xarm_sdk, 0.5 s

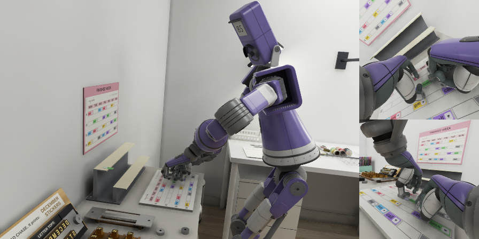R 401 195 19, 21 67 -72, 83 27 49, 0, tips 21 44 80, 17 50 125, 6 43 74, -10 40 66. L 411 236 22, 5 4 -100, -100 -6 -6, 10, tips 17 -29 106, 18 -65 108, 7 -44 74, -10 -40 66. Base. Camera 246 1287 519, 14 -97 -21, -98 -16 8
right.set_servo_cartesian([400.9, 195.5, 18.9, 145.6, -29.7, 126.8])
right.set_gripper_position(0)
right.move_thumb(21.0, 44.3, 80.4)
right.move_index(16.8, 49.8, 125.2)
right.move_middle(5.9, 43.4, 74.3)
right.move_ring(-10.0, 40.4, 66.5)
left.set_servo_cartesian([410.9, 236.0, 21.8, -176.8, 2.4, -86.5])
left.set_gripper_position(86)
left.move_thumb(17.2, -29.3, 105.8)
left.move_index(17.8, -64.6, 107.5)
left.move_middle(6.5, -43.5, 74.1)
left.move_ring(-9.7, -40.4, 65.9)
base.move(0.0, 0.0, 0.0)

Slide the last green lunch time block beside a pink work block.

right.set_servo_cartesian([401.8, 220.2, 33.6, 145.8, -29.7, 126.7])
right.move_thumb(20.9, 44.4, 80.4)
right.move_index(16.8, 48.7, 124.8)
right.move_middle(5.9, 43.4, 74.2)
right.move_ring(-10.0, 40.4, 66.4)
left.set_servo_cartesian([488.8, 300.5, 87.9, -176.6, 1.5, -53.3])
left.move_thumb(17.2, -28.9, 106.0)
left.move_index(17.7, -64.0, 107.4)
left.move_middle(6.5, -43.6, 74.2)
left.move_ring(-9.7, -40.6, 65.6)
